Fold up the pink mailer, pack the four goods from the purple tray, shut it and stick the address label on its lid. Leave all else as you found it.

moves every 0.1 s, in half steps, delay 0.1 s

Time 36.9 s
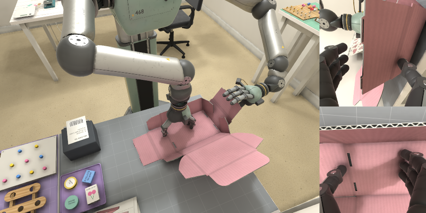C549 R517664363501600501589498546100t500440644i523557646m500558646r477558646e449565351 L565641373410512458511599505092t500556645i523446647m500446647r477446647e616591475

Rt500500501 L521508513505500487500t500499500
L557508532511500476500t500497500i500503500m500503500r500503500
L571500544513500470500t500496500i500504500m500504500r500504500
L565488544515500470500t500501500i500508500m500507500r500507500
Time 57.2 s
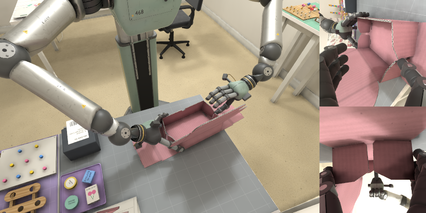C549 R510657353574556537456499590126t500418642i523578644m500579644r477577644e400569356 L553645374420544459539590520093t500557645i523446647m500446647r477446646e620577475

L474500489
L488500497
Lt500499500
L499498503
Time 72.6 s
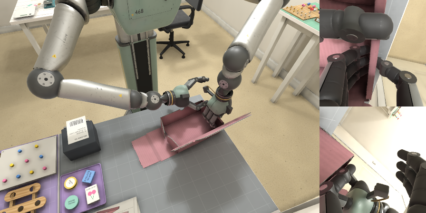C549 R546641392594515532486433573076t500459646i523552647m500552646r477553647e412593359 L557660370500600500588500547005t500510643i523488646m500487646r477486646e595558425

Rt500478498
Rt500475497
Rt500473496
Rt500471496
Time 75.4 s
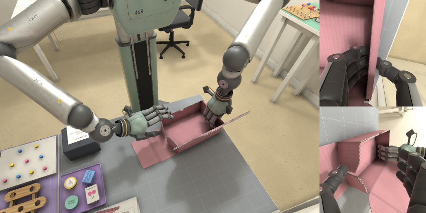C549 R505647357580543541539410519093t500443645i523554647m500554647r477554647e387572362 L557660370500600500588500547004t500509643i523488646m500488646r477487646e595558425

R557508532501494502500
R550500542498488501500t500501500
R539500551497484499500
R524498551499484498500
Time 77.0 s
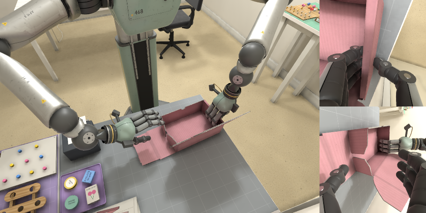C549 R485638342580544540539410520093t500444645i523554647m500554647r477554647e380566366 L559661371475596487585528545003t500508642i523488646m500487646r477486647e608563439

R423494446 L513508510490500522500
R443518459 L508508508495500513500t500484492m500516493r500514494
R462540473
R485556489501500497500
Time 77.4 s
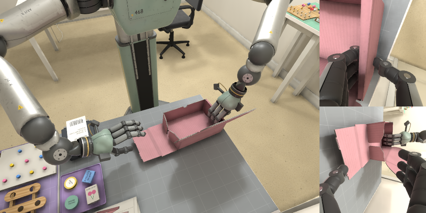C549 R474642334580544540539410520093t500443645i523554647m500554647r477554647e380567366 L560662372468594484582535544003t500508642i523488646m500487646r477486646e611566445

R501560502503500497500
R526540515503500492500 L499498503498500501500
R545514520504500490500e524524490 L499496503500500500500t500487494i500511496m500511495r500510496
R556500524505500487500 L496496502506500489500t500495498i500504499m500504499r500503499
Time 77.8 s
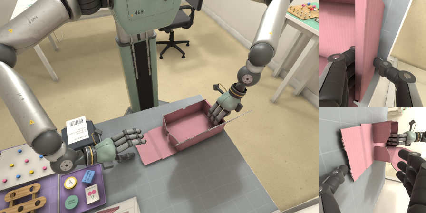C549 R480651336583537542533407517093t500443645i523554647m500554647r477554647e384573364 L560662372469594485583534545004t500509643i523488646m500487646r477486646e611566445

R553496523507500486500 L492494497510500478500t500501500i500499500m500499500r500499500
R533498516 L487490495514500472500
R509498505501502497500 L488490497515500470500m500499500r500499500
L488490497515500470500t500500499i500499500m500499500r500499500e440472430
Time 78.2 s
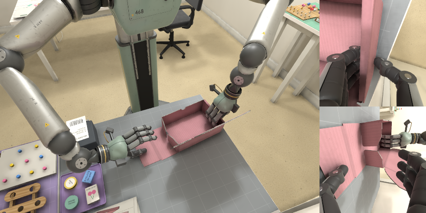C549 R486651338585531543528405514093t500443645i523554647m500554647r477554647e387577364 L558661370487599494587515547007t500511643i523486647m500486647r477485647e603562433

L491494499514500472500t500502500i500497500m500497500r500497500
L494496501507502482500t500509501i500492500m500494500r500494500
L496504506t500516501i500490500m500491500r500491500
L496506506500502500500t500517501i500488500m500489500r500489500
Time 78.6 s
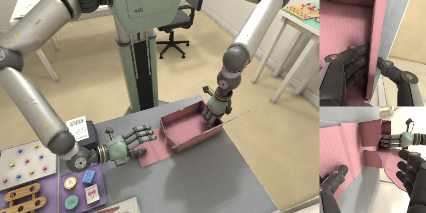C549 R486651338585531543528405514093t500443645i523554647m500554647r477554647e387576364 L557661370500600500589500546019t500517644i523480647m500481647r477480647e595559425

L494506507t500516501i500488500m500488500r500488500
L493506505500504500500t500513501i500489500m500489500r500489500
L493506505r500493500
L497512503
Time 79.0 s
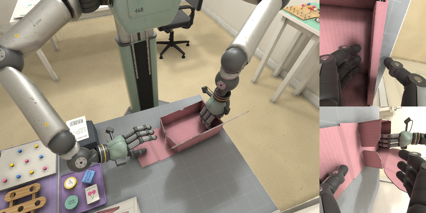C549 R486651338585531543528405514093t500443645i523554647m500554647r477554647e387576364 L555662371500600500589500545047t500533645i523468647m500468647r477468647e594560424

L500520504
L502522504
L502524506m500498500
L504526505
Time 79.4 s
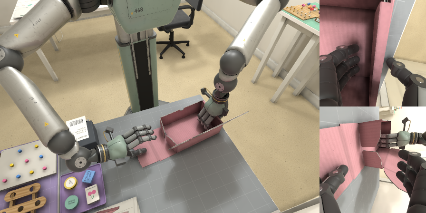C549 R486650338585531543528405514093t500443645i523554647m500554647r477554647e387576364 L555664371499600499590501544049t500535645i523468646m500468646r477468646e595561424

Li500498501r500497501
Lm500496502
Li500497502m500495502r500495502
R498498501 L505516507t500498500i500499502m500499502r500499502
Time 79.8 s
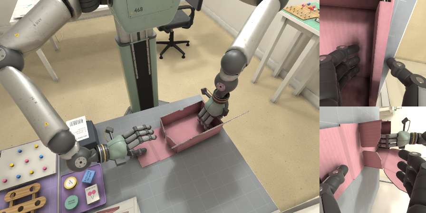C549 R486651338585531543528405514093t500443645i523554647m500554647r477554647e387576364 L555664371498600498590503544049t500535645i523468645m500469645r477469645e595562425

R484496494499500503500 L504486505t500495500i500503501m500503501r500503501
R467494488496500506500 L504448505i500504501m500504501
R459490485495500509500 L498416501t500495500i500505500m500505500r500505500e496430495
R456492488495500509500 L495408504t500495500i500505500m500505500r500505500e495420498
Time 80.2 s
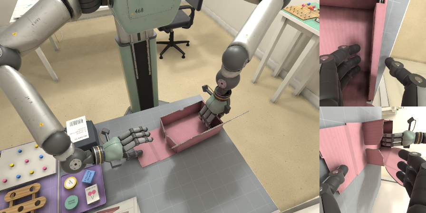C549 R480650335584535542532406516093t500443645i523554647m500554647r477554647e385573364 L555655371499600500590501545042t500531645i523471647m500471647r477471647e596554425

R462498488496500506500 L477424497t500499500i500501500m500501500r500501500e477432486
R472506486498500505500 L456450488t500495499i500503500m500503500r500502500e463452474
R485506489 L429474476t500498500e443476457
L407490470m500501500
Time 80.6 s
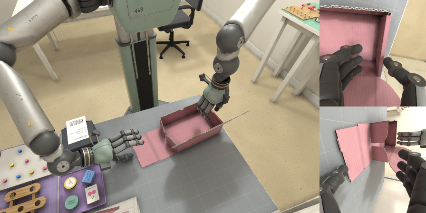C549 R473651333582539541535408517093t500443645i523554647m500554647r477554647e384571364 L543643367500600500589500545035t500527645i523474647m500475647r477474647e589543421

R501500502 L395496469t500494499i500503499m500503499r500503499
R501498502 L396498470t500499500i500501500m500501500r500501500
L399498471r500501500
L401498471
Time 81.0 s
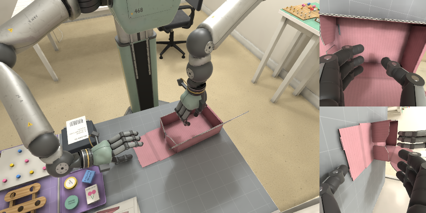C549 R473651332582539541535408517093t500443645i523554647m500554647r477554647e384571364 L523643361500600501589499545031t500525645i523475647m500476646r477475646e571546410

L401498471e407506466
L406502473e408506472
L438522481
L471544493
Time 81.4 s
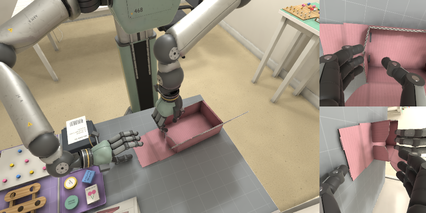C549 R473651332582539541535408517093t500443645i523554647m500554647r477554647e384571364 L504645355500600501589499545032t500526645i523475647m500476647r477475646e553548404

L494558501
L502560504t500499500i500502500m500502500r500501500
L502536504498502501500t500495500i500505500m500505500r500505500
L502512506i500505500m500505500
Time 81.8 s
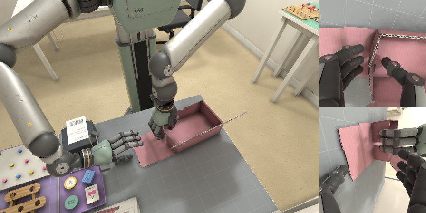C549 R474651332582539541535408517093t500443645i523554647m500554647r477554647e384571364 L503657354500600500590500544028t500524645i523478647m500478647r477477646e550555403

L504498505i500505500m500505500r500505500
L504498505t500495500i500505500m500505500r500505500
L503498503t500495500i500505500m500505500r500505500
L504498505i500505500m500505500r500505500
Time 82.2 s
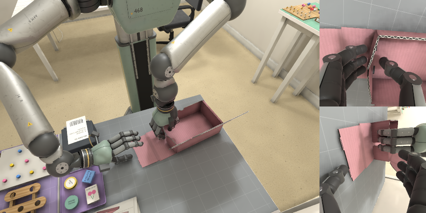C549 R473651332582539541535408517093t500443645i523554647m500554647r477554647e384571364 L504657355500600500590500544018t500519645i523483647m500483647r477482646e551555403

L504498505t500495500i500505500m500505500r500505500
L504498505t500496500i500505500m500505500r500505500
Lt500496500i500505500m500505500r500505500
L504498505t500496500i500505500m500506500r500505500
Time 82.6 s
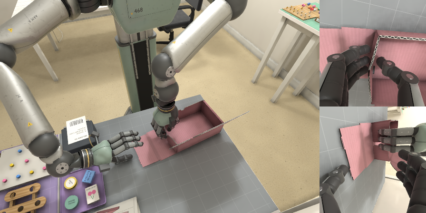C549 R473651332582539541535408517093t500443645i523554647m500554647r477554647e384571364 L505657355500600500590500544008t500514645i523489647m500489647r477488647e552555403

Lt500496500i500505500m500506500r500505500
L504498505t500496500i500506500m500506500r500505500
L503498503t500496500i500505500r500505500
L503496503t500499500i500501500m500502499r500502500
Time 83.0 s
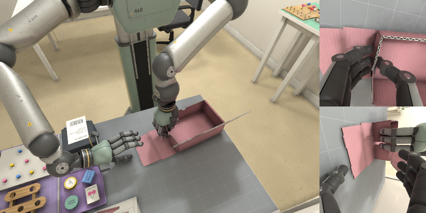C549 R473651332582539541535408517093t500443645i523554647m500554647r477554647e384571364 L505657355500600500590500544001t500511645i523494647m500493648r477492647e553555404

L504488505498500505500t500497498i500501499m500503498r500501499
L507478506496500510500t500494497i500502498m500505497r500502498
L509474507495500513500t500491496i500504498m500506497r500503498
L509474507493500514500
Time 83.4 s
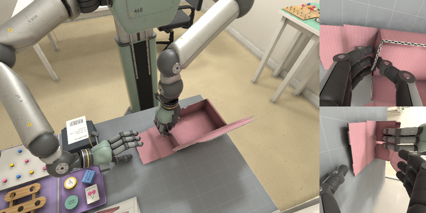C549 R473651332582539541535408517093t500443645i523554647m500554647r477554647e384571364 L506652356493600497590508544000t500510644i523496645m500493647r477495645e560554405

L509472507493500514500m500507497r500503499
L507474506494500511500m500508497
L505484507
L502494504499500503500
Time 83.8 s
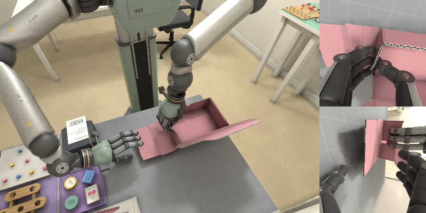C549 R473651332582539541535408517093t500443645i523554647m500554647r477554647e384571364 L508648357486599494589515543000t500509644i523497645m500493647r477497645e568553408

hold
hold
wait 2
R500496504 L502498504
R501496506 L502498506
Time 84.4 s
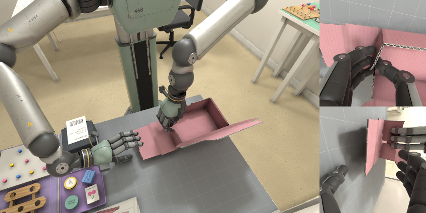C549 R473651333582539541535408517093t500443645i523554647m500554647r477554647e384571364 L507649356486599494589516543000t500509644i523497645m500493647r477497645e569553408

hold
hold
hold
R526498511500500496500e504520498 L498498496500498500500
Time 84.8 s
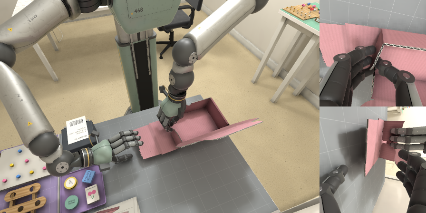C549 R473651333582539541535408517093t500443645i523554647m500554647r477554647e384571364 L508649357486599494589515543000t500509644i523497645m500493647r477497645e569553408

R552496519503500492500 L496498491500494500500
R560496524504500490500 L495496489500494500500
R557494521504502490500 L495494489500494500500
R536500517 L494500492500494500500
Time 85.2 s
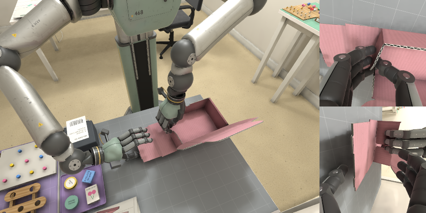C549 R485651337585532542529405514093t500443645i523554647m500554647r477554647e386577364 L507648354486599493587515547000t500509644i523497645m500493647r477497645e567554408

R514498507 L494502492499494498500
L498506496500490496500m500509496
L502512504504484494500
L501516508506482493500
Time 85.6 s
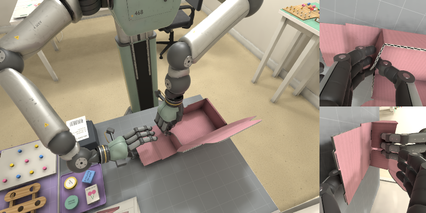C549 R486651337585531542528405514093t500443645i523554647m500554647r477554647e386577364 L506650353489599494583512554000t500509644i523497645m500493647r477497645e564555406

L502516510505482491500
L504516509505482491500
R501496502499500498500 L502516510507482491500
R503484501500500496500 L502516510507482491500
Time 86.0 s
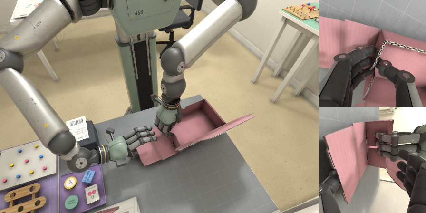C549 R487651337585531542528405514093t500443645i523554647m500554647r477554647e386577364 L507654354496600497576505565000t500509644i523497645m500493647r477497645e558558405

R505472502504500494500t500501501 L499514509505484491500e466500491
R507468501505500491500 L501508506502490495500e477494492
R507466501503500492500
R507466501503500492500
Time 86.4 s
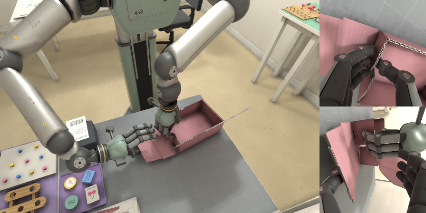C549 R488645337587525543522403511094t500442645i523554647m500554647r477554647e385577365 L506656355500600499570500571000t500509644i523497645m500493647r477497645e554557404

R507468501503500492500t500503500
R503480503502500495500
R501492502
Rt500503500 L502500504
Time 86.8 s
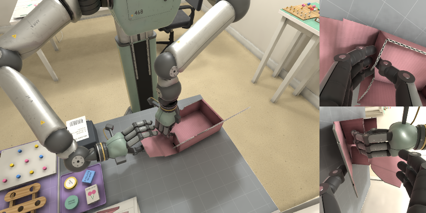C549 R488640337588521543519402510093t500443645i523554647m500554647r477554647e384577365 L506656355500600499570500571000t500509644i523497645m500493647r477497645e554557404

hold
R502500506t500503500 L502500504499500503500
R507508517500496500500 L503500503494500511500
R512518528501492497500 L504500505490500522500
R514522533501492497500 L507498506486498528500
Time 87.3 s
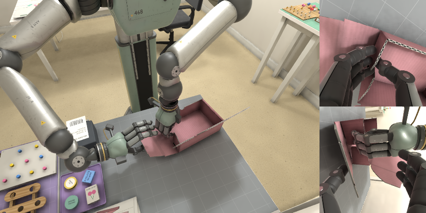C549 R489642339587521545518402510092t500445645i523554647m500554647r477554647e386579365 L507656355495600497570506571000t500509644i523498645m500493647r477497645e562559406

R515518535503494497500t500501500 L507498506484498529500
R519500533502496495500 L502498506483500527500
R522486532504498494500 L502500504485500526500
R524478527504500494500 L501498502490500517500
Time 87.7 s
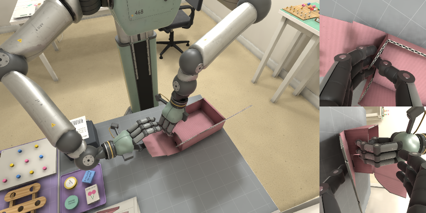C549 R493644345586517548515401509092t500444645i523554647m500554647r477554647e387581365 L507656356475596485567528569000t500509644i523498645m500492647r477497645e579564414

R524478520503500492500
R514486512504500494500
R503494503t500501501 Lt500496498m500507497
R491506489497500503500 Lt500499499m500502499
